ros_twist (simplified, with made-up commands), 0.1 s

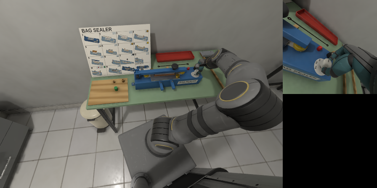R 300 -390 877, 1 2 -100, 82 -57 -1, 11, tips 13 23 104, 12 57 105, 5 37 53. Base. Head -25 57. Camera 2 128 1374, 49 -23 -84, -42 -91 0

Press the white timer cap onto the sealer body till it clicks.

twist: {linear: {x: 0.002, y: -0.001, z: -0.003}, angular: {x: 0.00, y: 0.00, z: 0.00}}
gripper: {position: 0.000}
thumb: {thumb_x: 0.000, thumb_y: 0.000, thumb_z: 0.000}
index: {index_x: 0.000, index_y: 0.000, index_z: 0.000}
middle: {middle_x: 0.000, middle_y: 0.000, middle_z: 0.000}
cmd_vel: {linear: {x: 0.000, y: 0.000}, angular: {z: 0.00}}
head: {pan: 0.00, tilt: 0.00}
